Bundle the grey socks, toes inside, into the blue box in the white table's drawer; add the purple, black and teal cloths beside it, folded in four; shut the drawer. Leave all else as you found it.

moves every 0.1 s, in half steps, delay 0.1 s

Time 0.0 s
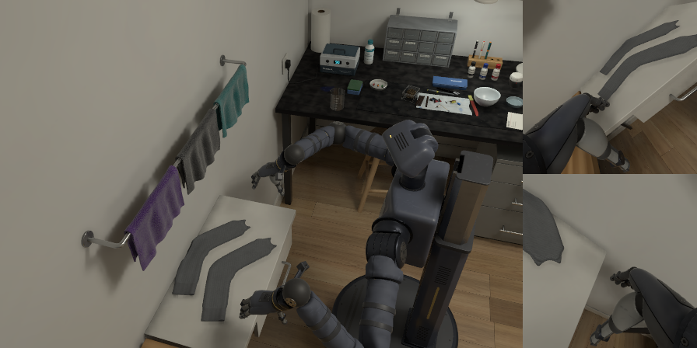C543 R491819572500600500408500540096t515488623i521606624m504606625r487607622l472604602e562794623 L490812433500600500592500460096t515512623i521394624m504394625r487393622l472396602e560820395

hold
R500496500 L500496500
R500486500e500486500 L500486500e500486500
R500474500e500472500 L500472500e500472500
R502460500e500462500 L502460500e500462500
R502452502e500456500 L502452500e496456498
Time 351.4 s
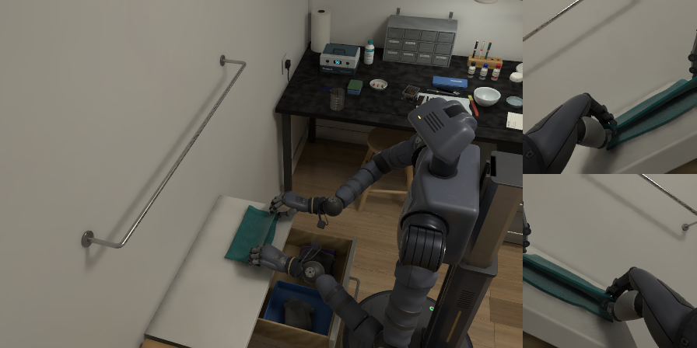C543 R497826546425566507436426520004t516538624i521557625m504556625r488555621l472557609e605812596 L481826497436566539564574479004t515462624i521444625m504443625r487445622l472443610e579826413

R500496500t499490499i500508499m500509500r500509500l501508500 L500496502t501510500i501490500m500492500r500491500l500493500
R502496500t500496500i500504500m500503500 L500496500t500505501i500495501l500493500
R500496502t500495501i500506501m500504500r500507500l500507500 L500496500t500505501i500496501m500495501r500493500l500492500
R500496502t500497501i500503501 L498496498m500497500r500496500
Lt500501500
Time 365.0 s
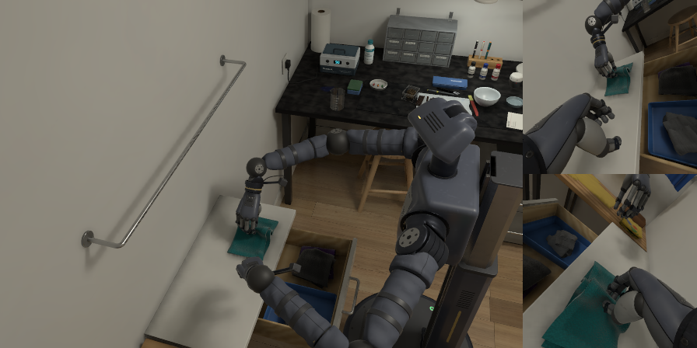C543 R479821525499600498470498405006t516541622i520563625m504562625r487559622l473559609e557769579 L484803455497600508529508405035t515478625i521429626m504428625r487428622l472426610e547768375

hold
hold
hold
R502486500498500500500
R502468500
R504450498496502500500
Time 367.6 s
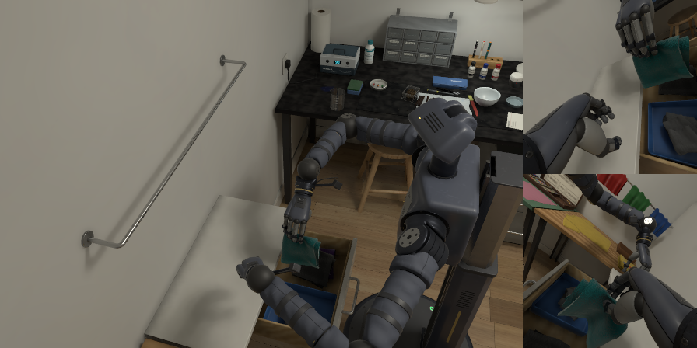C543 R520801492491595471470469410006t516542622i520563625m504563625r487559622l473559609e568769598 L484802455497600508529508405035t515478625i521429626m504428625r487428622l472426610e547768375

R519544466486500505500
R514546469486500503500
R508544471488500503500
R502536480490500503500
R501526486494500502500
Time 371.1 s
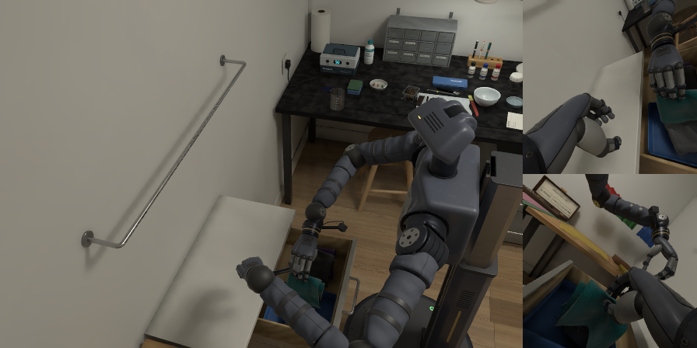C543 R522831478482583447474444421005t516542621i520562625m504562625r487559622l473559609e578797589 L484803455497600508529508405035t515478625i521429626m504428625r487428622l472426610e547768375

R511520533498500500500
R513516533
R513514533
R511514535502500500500
R511514535504498500500
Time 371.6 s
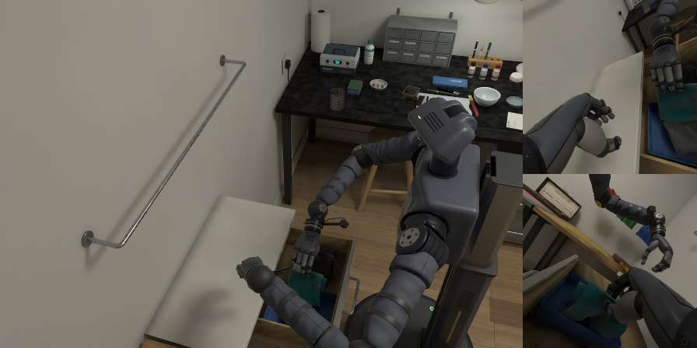C543 R525835487482583447474444421005t516542621i520562625m504562625r487559622l473559609e586801594 L484803455497600508529508405035t515478625i521429626m504428625r487428622l472426610e547768375

R511512533504498498500
R511512533506498498500e512490521
R511512533506498498500e510486523
R511510535508498497500e510484521
R513508533510498497500
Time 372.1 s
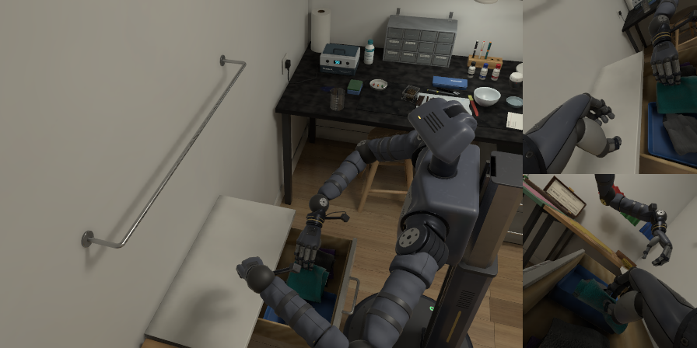C543 R528839497485586451475449418005t516542621i520562625m504562625r487559622l473559609e590799600 L484802455497600508529508405035t515478625i521429626m504428625r487428622l472426610e547768375

R510508531510498497500
R510506525510498497500
R506504520508498497500
R503502514i500489497
R503500508
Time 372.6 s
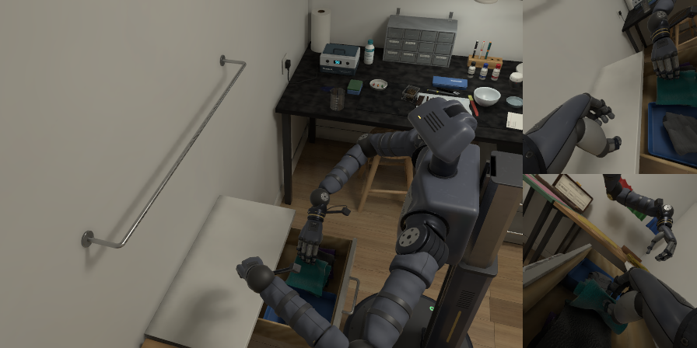C543 R530840503487590457475455414005t516542621i520562625m504562625r487559622l473559609e591795603 L484803455497600508529508405035t515478625i521429626m504428625r487428622l472426610e548768375

R502500504502500500500r500499500
Rm500494498
Rt501514494i500489496
hold
Rr500499499
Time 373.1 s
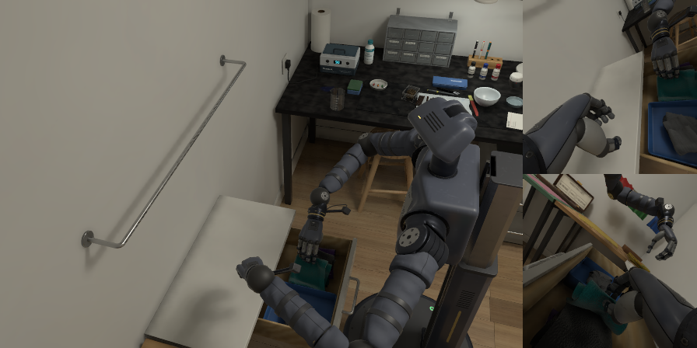C543 R530841504487590458475456414004t516542622i521561625m504562625r487558622l473559609e591795604 L484803455497600508529508405035t515478625i521429626m504428625r487428622l472426610e548768375

hold
Rl500499500
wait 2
R502500506502500500500
R503500512506498498500
R506500520512498495500
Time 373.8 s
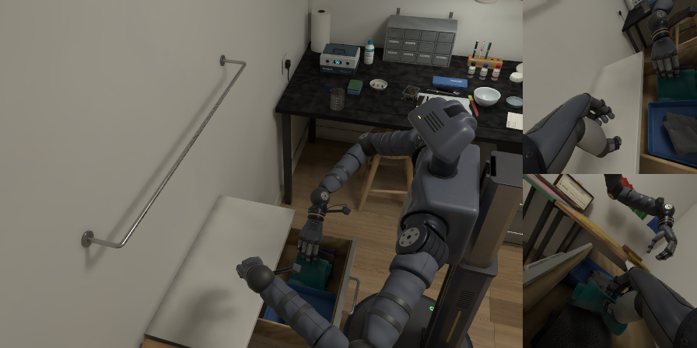C543 R530841505488591460475458413004t516542622i521561625m504562625r487557621l473558609e591794604 L484803455497600508529508405035t515478625i521429626m504428625r487428622l472426610e547768375

R508502525516498495500
R510502527518498495500
R510504527520498494500
R508506527522498494500
R510510525523498492500
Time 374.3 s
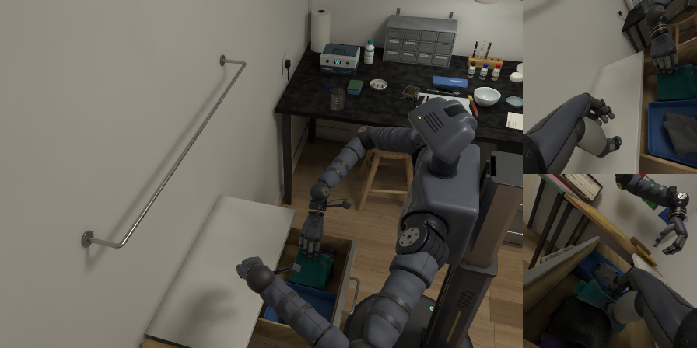C543 R533842512494597475475475406004t517542622i521561625m504561625r487557621l473558609e588787608 L484803455497600508529508405035t515478625i521429626m504428625r487428622l472426610e548768375

R508512521527500492500e474468500
R505514518529500492500t501515494e467468495
R503514512528500494500
R503516508526500494500m501495498r500499500
R502512506520500494500i499489497
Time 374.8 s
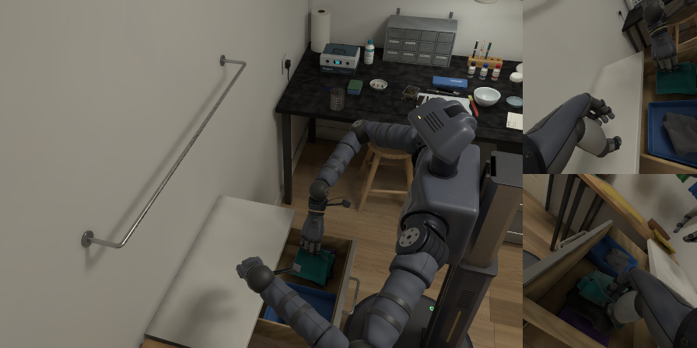C543 R534846518500600500474500403004t517542622i521560625m504561625r487557621l473558609e581781606 L484803455497600508529508405035t515478625i521429626m504428625r487428622l472426610e547768375

R502510504514500497500
R500506502508500499500m500495498
Rt501516493m500494498r500499500l499499500
hold
Rl500499500
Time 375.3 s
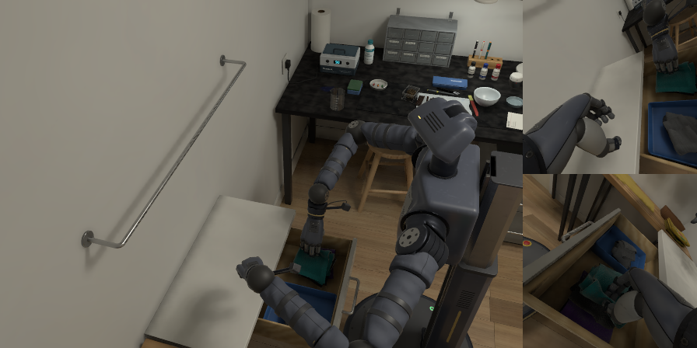C543 R535847518501600507474507404003t517541622i521559625m504560624r487556621l472558609e579780604 L484803455497600508529508405035t515478625i521429626m504428625r487428622l472426610e547768375

hold
R500500500502500498500t501517493i500489496
R500500500506500498500
R500498500510500497500t500511496i500492497m500497499r500501500l500502500
R502498502514500497500t499498500i499499499m500501500r500505500l500506500
R500498502514500495500t498488502i500506501m500505501r500510500l500508500
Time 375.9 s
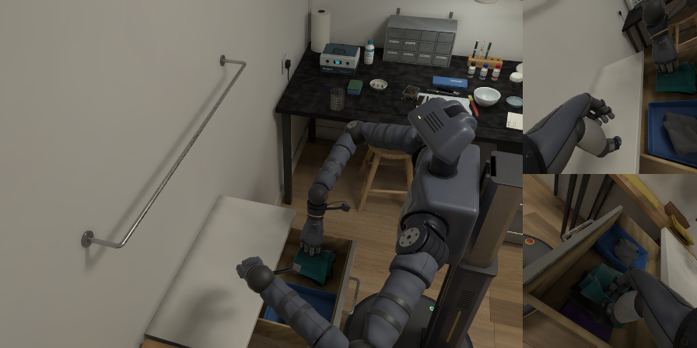C543 R535847519504599513475514404005t517540623i521560625m504561625r487557621l473560609e576779603 L484803455497600508529508405035t515478625i521429626m504428625r487428622l472426610e547768375

R500496502514500495500i500504501m500503501r500507500
R500496504514500497500t499486501i500509501m500508501r500508500l500508500
R502496502514500497500t500495500i500503500m500503500r500502500l500504500
R502496502514500497500t500495500i500505500m500506500r500505500l500506500
R500496502512500497500t500499500i500502500m500502500r500503500l500503500
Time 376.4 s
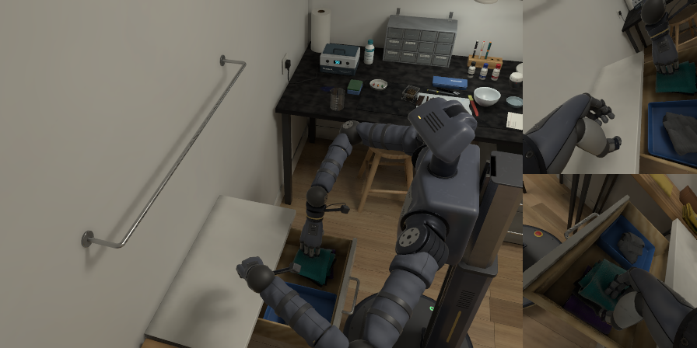C543 R535846520507596527475528407029t515525625i521569626m504569625r487569621l473571609e572776599 L484803455497600508529508405035t515478625i521429626m504428625r487428622l472426610e547768375

R500496500508500497500t500497500i500504500m500504500r500504500l500504500
R500496500504500498500
hold
R500500502502500500500
hold
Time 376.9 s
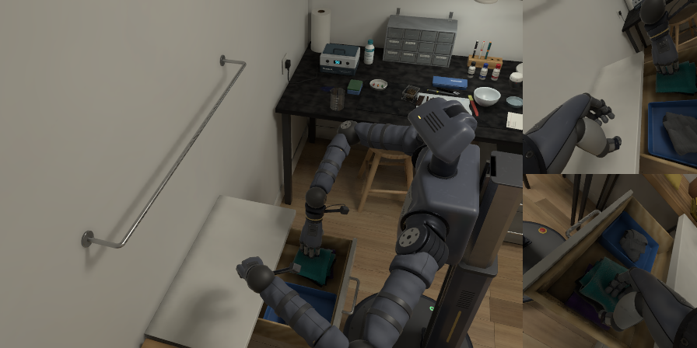C543 R535845520508595530476531408034t515522625i521572626m504571625r487571621l473574609e570775598 L484803455497600508529508405035t515478625i521429626m504428625r487428622l472426610e547768375

hold
R502488502498500500500
R504476506494502502500
R505462512488506505500
R507452513484512505500
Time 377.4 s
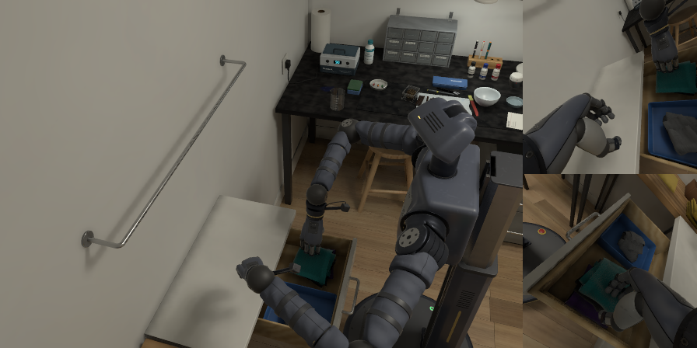C543 R536841521507596526473527407034t515522625i521572626m504572625r487571621l473574609e573773601 L484803455498600508529508405035t515478625i521429626m504428625r487428622l472426610e547768375

R505448514482516505500
R503450512483520507500e535484537
R499454508483524507500e533484534
R496456506487528507500
R494462504488526505500
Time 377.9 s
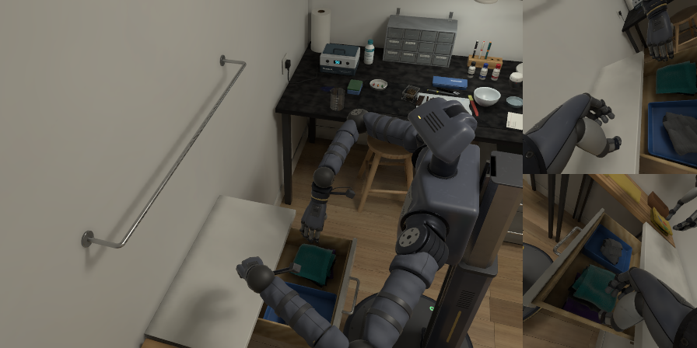C543 R536827523504600508451509413034t515522625i521572626m504572625r487571621l473574609e581770610 L484803455498600508529508405035t515478625i521429626m504428625r487428622l472426610e547768375

R492470505490522505500
R492480505492516505500
R496486502494512502500
hold
hold
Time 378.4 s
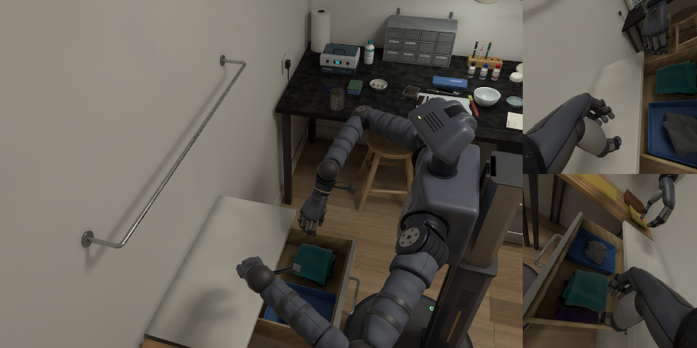C543 R534823524502600502442503419034t515522625i521572626m504572625r487571621l473574609e585769613 L484803455497600508529508405035t515478625i521429626m504428625r487428622l472426610e547768375

R500500500
hold
B499500500
B492500500
B478500500
B462500500
B451500500
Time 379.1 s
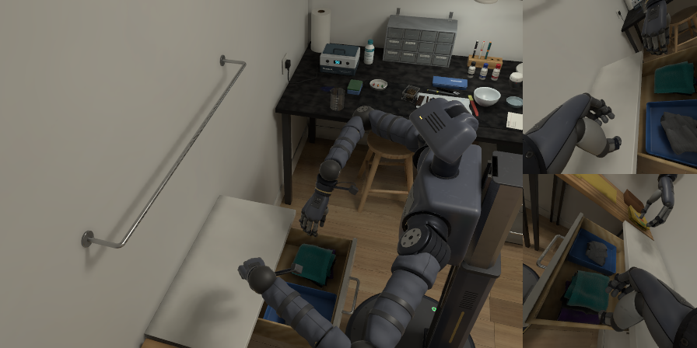C543 R539823522503600502442504419034t515522625i521572626m504572625r487571621l473574609e593769610 L489803453498600508529508405035t515478625i521429626m504428625r487428622l472426610e556768372

B444500501
B443500501
B447500500
B457500500
B470500500
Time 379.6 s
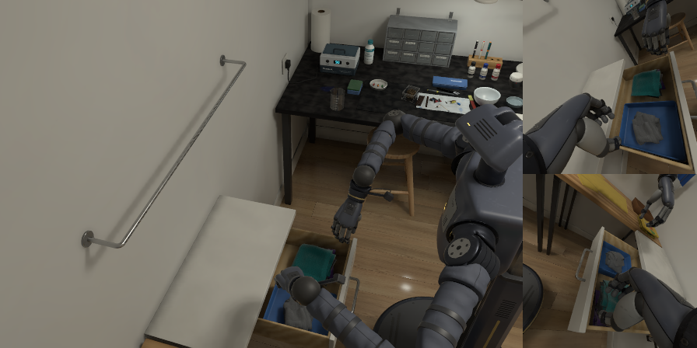C543 R568822512502600503442503419034t515522625i521572626m504572625r487571621l473574609e619769601 L518802443497600508529509405035t515478625i521429626m504428625r487428622l472426610e582768363

B486500500
hold
hold
hold
hold
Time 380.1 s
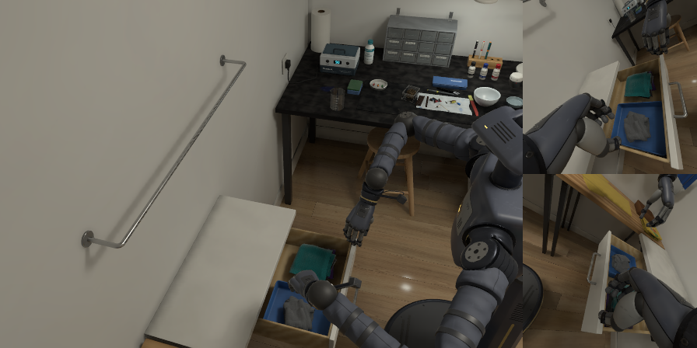C543 R572823511502600502442503419034t515522625i521572626m504572625r487571621l473574609e623769600 L522803442498600508529508405035t515478625i521429626m504428625r487428622l472426610e586768362

hold
hold
hold
L510506501500494500500t500497499i500502499r500502500l501502500
L526510502502486502500t501491498i499506499m500502500r500505500l501506500
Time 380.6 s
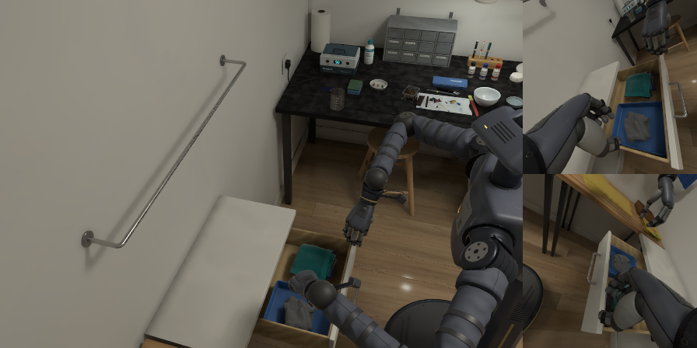C543 R572823511502600503442503419034t515522625i521572626m504572625r487571621l473574609e623769600 L522803442497600508530508405034t515478625i521429626m504428625r487428622l472426610e586767361

L542518505504478502500t500495500i500505500m500505500l500505500
L551526506504472502500r500506500l500505500
L553532508504470502500t499499501i500504500m500505500r500505500l500504500
L553532508504470502500t500497500i500505500m500505500r500506500l500506500
L555534510506470504500t500496500i500505500m500505500
